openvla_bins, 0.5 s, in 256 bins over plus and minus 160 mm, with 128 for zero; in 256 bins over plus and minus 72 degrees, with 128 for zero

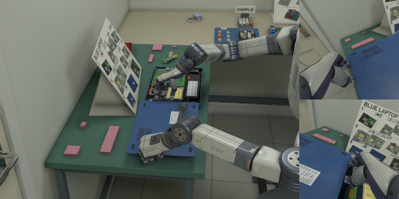R 57 1 1671, -10 97 21, -99 -13 11, 16, tips 13 25 124, 14 70 125, 6 43 73, -10 40 65, -21 39 58. L 8 185 1375, 1 62 78, 99 11 -9, 16, tips 14 -25 124, 15 -69 125, 6 -43 73, -10 -40 64, -21 -39 58. Base. Camera 929, -4 -85 -52

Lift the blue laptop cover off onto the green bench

127 153 130 128 128 128 40 128 128 128 128 128 128 128 128 128 128 128 128 128 128 128 127 153 128 128 128 128 38 128 128 128 128 128 128 128 128 128 128 128 128 128 128 128 128 128 128
